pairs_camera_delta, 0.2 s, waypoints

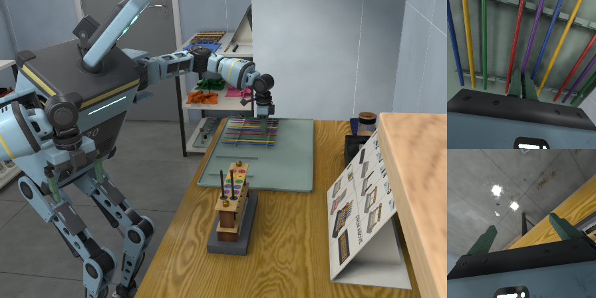R -372 98 1127, 5 89 44, 71 -35 61, 110. L 174 -81 1886, 5 90 44, 19 -44 88, 6. Base. Camera 804, -5 -89 -45

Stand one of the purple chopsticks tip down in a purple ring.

R: position x=+0 y=+0 z=+0 | L: position x=-4 y=-21 z=-21 rotation rx=-0.2 ry=+0.5 rz=-1.0 grip=-6
